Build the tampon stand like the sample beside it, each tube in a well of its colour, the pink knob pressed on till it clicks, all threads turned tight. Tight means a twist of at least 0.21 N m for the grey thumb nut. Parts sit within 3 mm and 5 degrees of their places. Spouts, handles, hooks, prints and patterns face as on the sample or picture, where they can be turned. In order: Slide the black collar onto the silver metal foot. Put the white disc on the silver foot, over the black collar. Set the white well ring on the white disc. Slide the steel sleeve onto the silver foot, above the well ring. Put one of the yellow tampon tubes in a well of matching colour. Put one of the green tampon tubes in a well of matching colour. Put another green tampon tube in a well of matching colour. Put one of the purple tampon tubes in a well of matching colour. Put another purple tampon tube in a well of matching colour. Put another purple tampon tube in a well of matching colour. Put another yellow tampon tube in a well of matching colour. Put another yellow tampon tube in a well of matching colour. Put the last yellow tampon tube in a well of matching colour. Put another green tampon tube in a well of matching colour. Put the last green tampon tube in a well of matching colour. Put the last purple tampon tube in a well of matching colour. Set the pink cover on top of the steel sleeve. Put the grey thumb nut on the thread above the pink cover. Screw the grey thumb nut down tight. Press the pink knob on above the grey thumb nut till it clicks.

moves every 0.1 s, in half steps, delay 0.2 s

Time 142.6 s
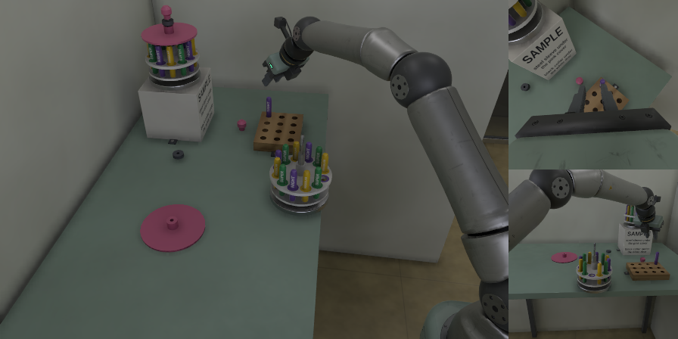C539 R509650537463578551581500559028e570592423

R497578525
R499558508
R500538503
R500520500
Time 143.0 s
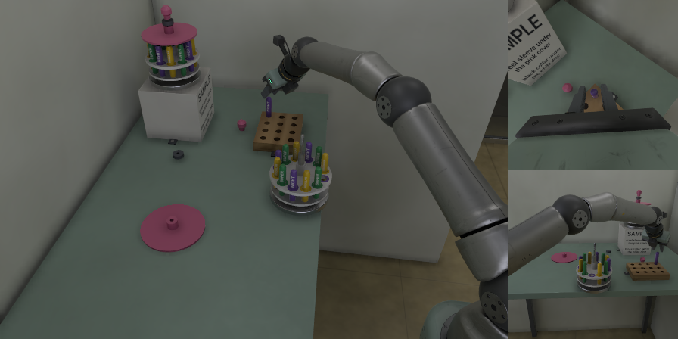C539 R509666546461577551579500561028e569609434

R500510500
R500504500
hold
hold
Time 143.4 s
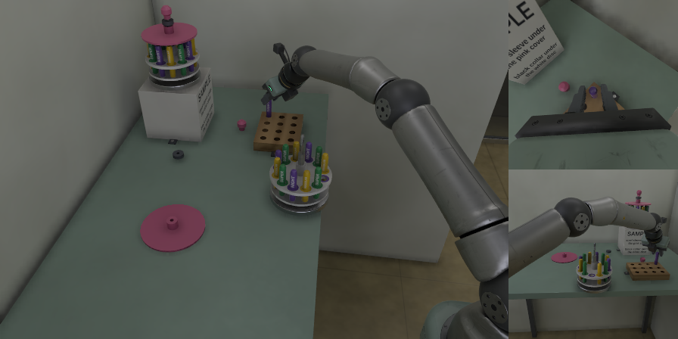C539 R509670546461577551579500561028e569611435

hold
R500500500502500499486
hold
hold
hold
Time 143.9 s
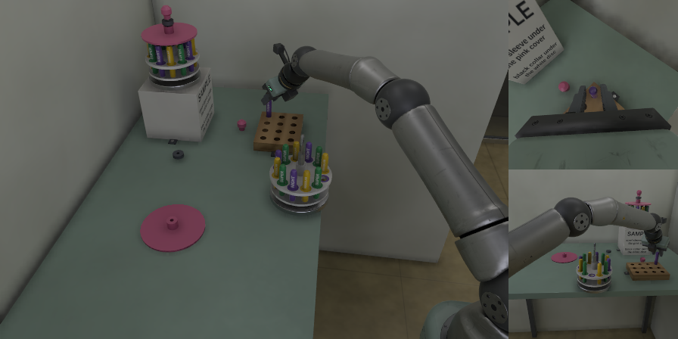C539 R509670546461577551579500561015e569611435

R500496500
R500482500
R500460497
R504432489
R507412477
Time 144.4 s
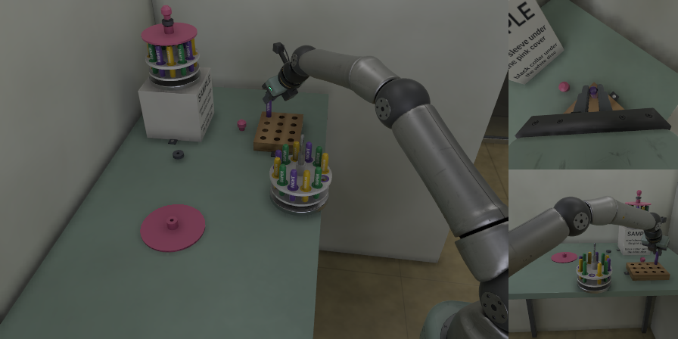C539 R509669546461577551579500561015e569610435

R514410456
R521422436
R525432422
R528440415
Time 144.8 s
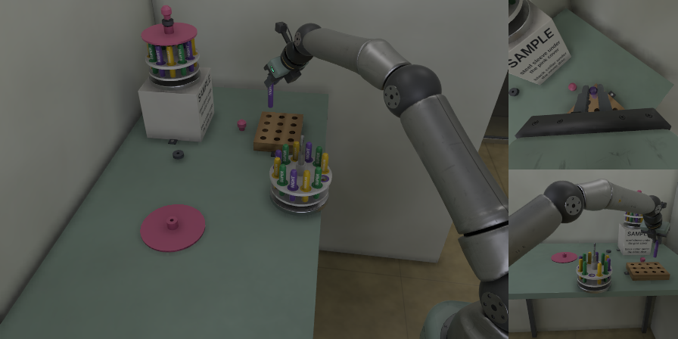C539 R511652541461576551579499561015e571598429

R529448411
R531452410
R530454408
R530458405
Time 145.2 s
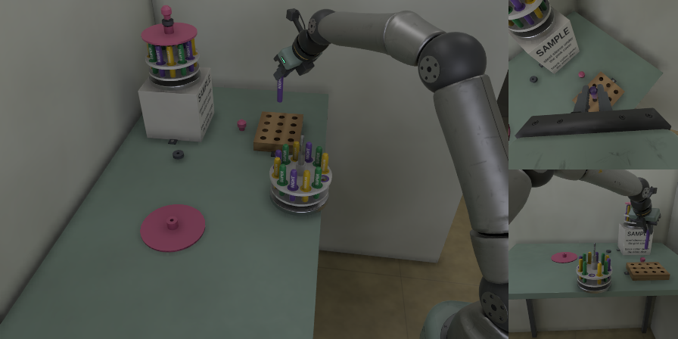C539 R517638523461576552579499561015e578578412

R530462405
R530464403
R530470403
R530474403
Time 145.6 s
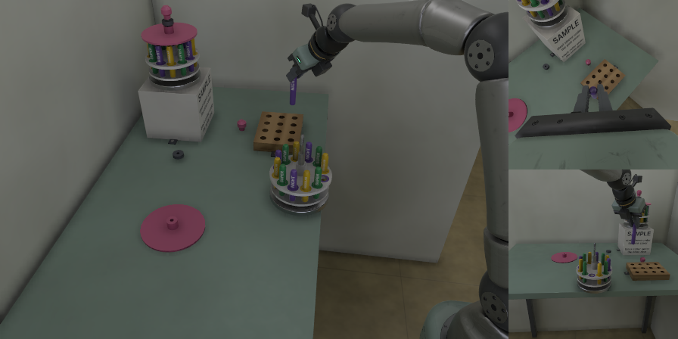C539 R524629502461576552579499561015e585564392

R532482401
R534494400
R532514404
R528536409
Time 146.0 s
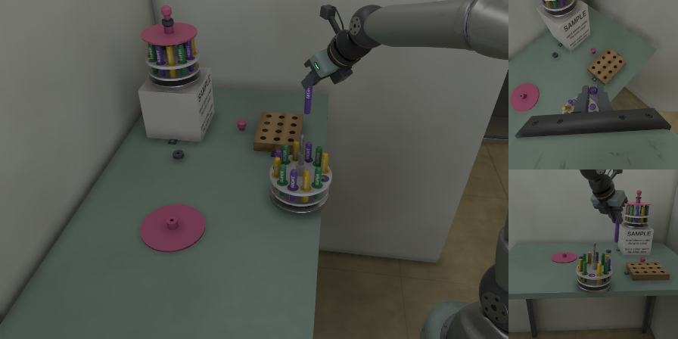C539 R531623480461576552579499561015e593557371

R521564430
R515584451
R509592473
R505584486
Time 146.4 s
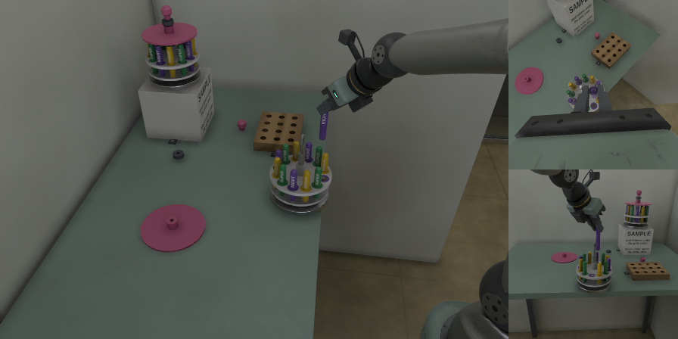C539 R537631461461576552579499561015e599555355

R502564496
R502540499
R502520499500498500500
R500510500
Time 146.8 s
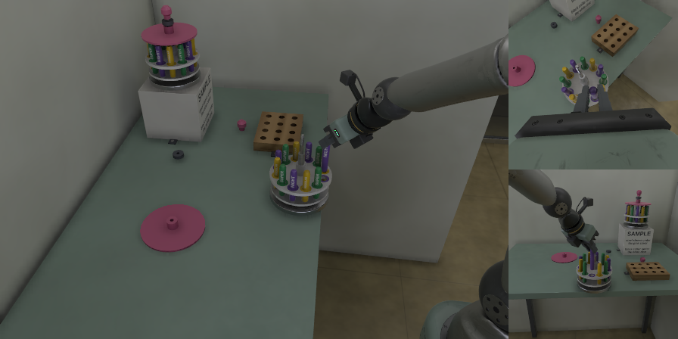C539 R538648457461576551579499561015e598555359

hold
R500502500
R500502500
hold
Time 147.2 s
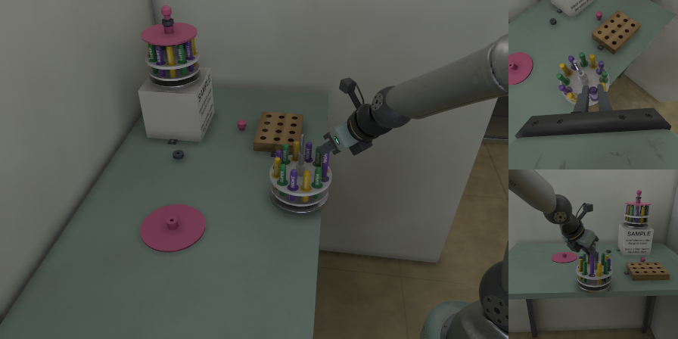C539 R538651457461576551579499561015e597555361

hold
hold
R500502500
R500506500
R500512500
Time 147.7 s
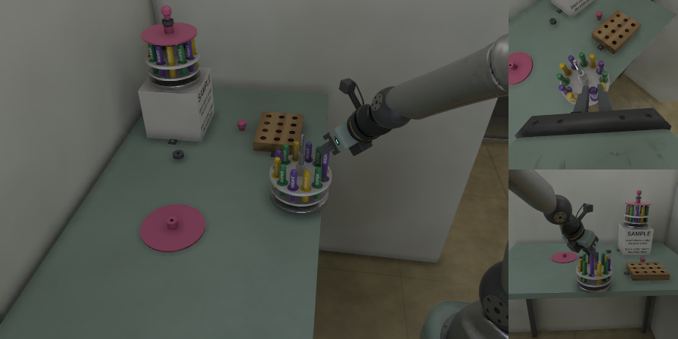C539 R538652457461576551579499561015e597555361

R500516500
R500520500
R500524500
R500528500
